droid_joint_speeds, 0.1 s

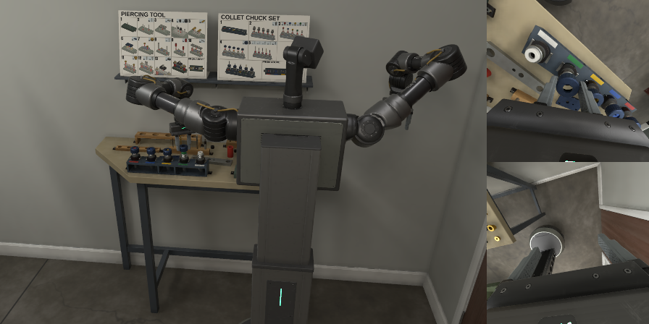R joints -32 131 31 111 -69 28 138, 452 -443 289, 0 0 -100, 0 -100 0, 110. L joints 108 64 -118 105 -77 5 155, 455 477 131, 0 0 -100, -43 90 0, 40. Torso joints 835. Base. Camera -1379 35 1032, 88 8 -46, 10 -100 1

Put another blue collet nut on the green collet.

[0.00, 0.00, 0.00, 0.00, 0.00, 0.00, 0.00, 0.00, 0.00, 0.00, 0.00, 0.00, 0.00, 0.00, 0.00, 0.72, 0.000, 0.000, 0.000, 0.00]
